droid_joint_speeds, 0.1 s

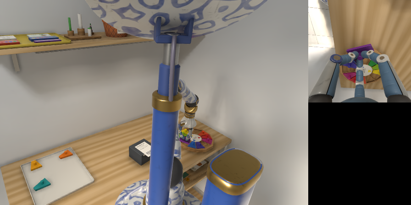R joints 38 47 -30 87 27 54 -51, 342 -442 104, 0 2 -100, 90 -43 -1, 8, tips 0 -11 146, 11 6 146, -11 7 146. Torso joints 516. Base. Camera -322 413 856, 67 -59 -44, -64 -77 5

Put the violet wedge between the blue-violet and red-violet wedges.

[0.51, 0.62, -0.16, -1.04, 0.27, 0.46, 0.87, 1.00, 0.000, 0.000, 0.000, 0.000, 0.000, 0.000, 0.000, 0.000, 0.000, 0.000, 0.000, 0.000, 0.00]
